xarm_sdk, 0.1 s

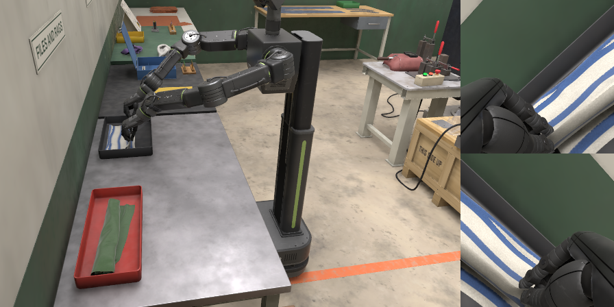R 691 -114 64, 12 0 -99, 99 0 12, 0, tips 13 33 105, 22 41 105, 5 42 105, -8 36 47, -18 35 43. L 690 109 62, 12 0 -99, -99 -1 -12, 0, tips 12 -31 106, 20 -42 106, 5 -44 106, -8 -36 47, -18 -35 42. Base. Camera 575 1629 822, -18 -85 -49, -98 20 3
right.set_servo_cartesian([690.8, -114.0, 63.9, 173.1, 0.1, 90.2])
right.set_gripper_position(0)
right.move_thumb(13.2, 32.7, 105.2)
right.move_index(21.7, 41.1, 105.3)
right.move_middle(5.3, 41.6, 104.7)
right.move_ring(-8.2, 36.2, 46.9)
right.move_little(-18.4, 35.2, 42.7)
left.set_servo_cartesian([689.7, 108.7, 62.3, -173.4, -0.2, -89.6])
left.set_gripper_position(0)
left.move_thumb(12.0, -31.2, 106.0)
left.move_index(19.9, -42.1, 105.6)
left.move_middle(4.9, -43.9, 106.4)
left.move_ring(-8.3, -35.9, 46.7)
left.move_little(-18.4, -35.2, 42.4)
base.move(0.0, 0.0, 0.0)

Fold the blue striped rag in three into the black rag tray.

right.set_servo_cartesian([671.0, -113.1, 30.9, 179.2, -0.1, 90.2])
right.move_thumb(14.1, 47.7, 99.6)
right.move_index(17.7, 32.5, 102.4)
right.move_middle(4.8, 37.0, 102.3)
right.move_ring(-8.4, 35.5, 47.6)
right.move_little(-18.1, 35.2, 42.7)
left.set_servo_cartesian([670.8, 109.4, 31.3, -179.4, 0.0, -90.1])
left.move_thumb(14.2, -48.7, 100.0)
left.move_index(17.5, -33.6, 102.4)
left.move_middle(4.4, -36.3, 102.3)
left.move_ring(-8.4, -35.7, 47.2)
left.move_little(-17.8, -34.4, 43.0)
base.move(0.1, -0.2, 0.0)
